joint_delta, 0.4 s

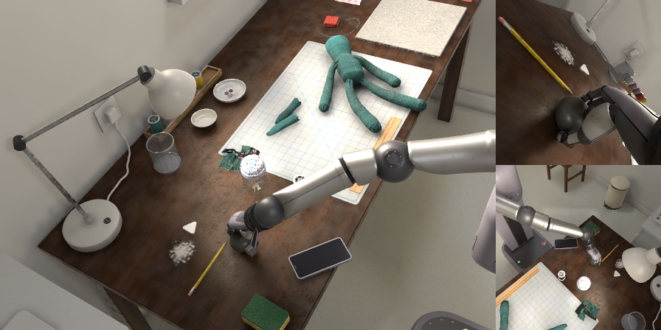R joints 85 -18 54 31 82 49 -112, 639 132 11, 0 0 -100, 100 -7 0, 43, tips 12 3 104, 12 81 106, 5 37 62, -8 34 55. Torso joints 703. Camera 108 692 1155, 43 -51 -75, -85 -51 -13

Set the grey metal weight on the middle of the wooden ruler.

R497498499496499499499482t503537493i502463496m500500494r500500495
